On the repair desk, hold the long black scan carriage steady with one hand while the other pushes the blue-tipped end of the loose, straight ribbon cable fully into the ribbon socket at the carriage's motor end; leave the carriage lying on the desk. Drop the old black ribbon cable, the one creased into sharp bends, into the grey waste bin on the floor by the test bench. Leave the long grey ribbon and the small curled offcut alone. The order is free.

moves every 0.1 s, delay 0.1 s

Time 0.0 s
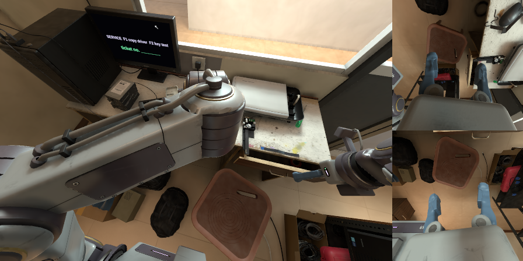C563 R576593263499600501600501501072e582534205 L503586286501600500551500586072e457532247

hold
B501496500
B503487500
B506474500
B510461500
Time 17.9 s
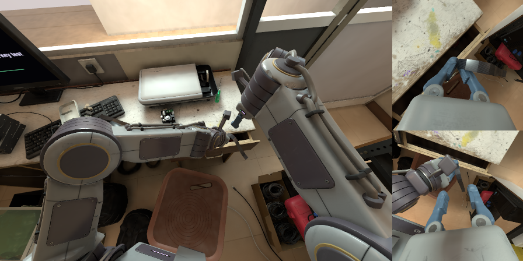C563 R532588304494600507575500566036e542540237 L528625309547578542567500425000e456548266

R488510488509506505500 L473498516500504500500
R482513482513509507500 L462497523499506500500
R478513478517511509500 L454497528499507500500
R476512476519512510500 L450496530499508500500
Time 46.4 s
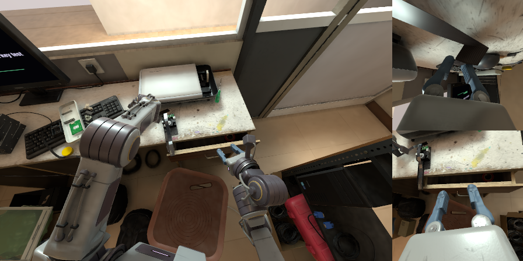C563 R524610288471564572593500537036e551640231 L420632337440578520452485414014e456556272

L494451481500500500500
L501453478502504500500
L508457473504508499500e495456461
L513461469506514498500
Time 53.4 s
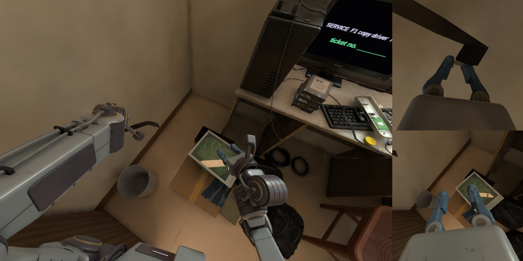C563 R524610288471564572593500537036e551640231 L427600313455574550426500433014e452526235

hold
hold
R500503500 L500503500
R500509500e500509500 L500509500e500509500
R500517500e500517500 L500517500e500518500
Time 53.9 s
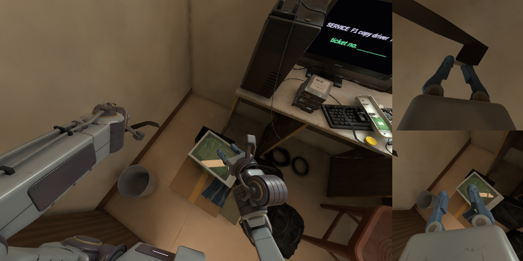C563 R524610288471564572593500537036e551640231 L427600313455574550426500433014e452526235

R500526500e500526499 L500526500e500526500
R500533500e500531496 L500533500e500529503
R500533500e500532496 L500533500e500530503
R500533500e500531497 L500533500e500530502
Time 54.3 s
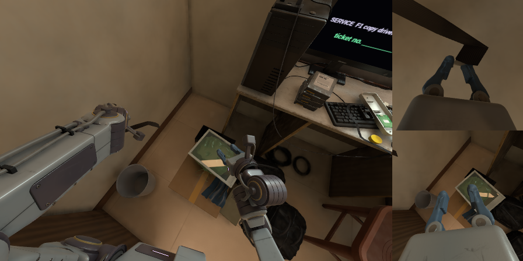C563 R524611288471564572593500537036e551641230 L427601313455574549426500433014e452526235

R500529500e500529500 L500529500e500529500
R500529500e500529500 L500529500e500529500
R500528500e500528501 L500528500e500529499
R500529500e500529500 L500528500e500529499
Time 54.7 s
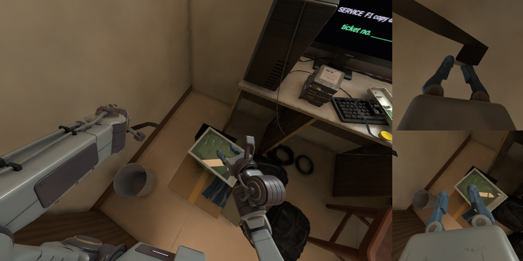C563 R524611288471564572593500537036e551641230 L427601313455574549426500433014e452526236

R500528500e500528501 L500527500e500529499
R500523500e500525505 L500523500e500528496
R500515500e500518506 L500515500e499521496
hold
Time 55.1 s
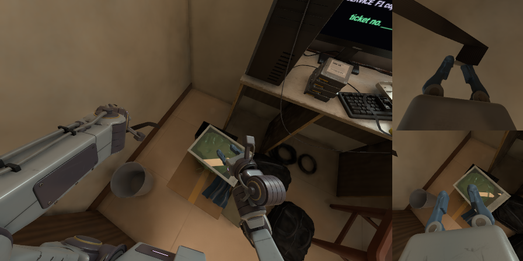C563 R524611288471564572593500537036e551641231 L427600313455574550426500433014e452527235

hold
hold
hold
L492511494500500498500
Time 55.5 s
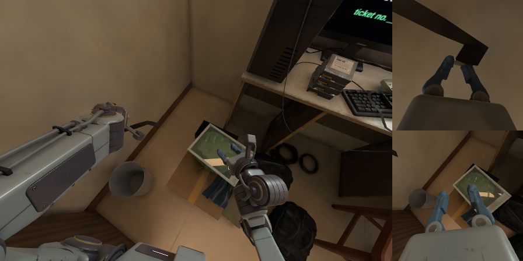C563 R524609288471564572593500537036e551639231 L427599313455574550426500433014e451526234

L483521488499500496500
L471534480499499493500
L464542474498499491500
L460547471498499490500
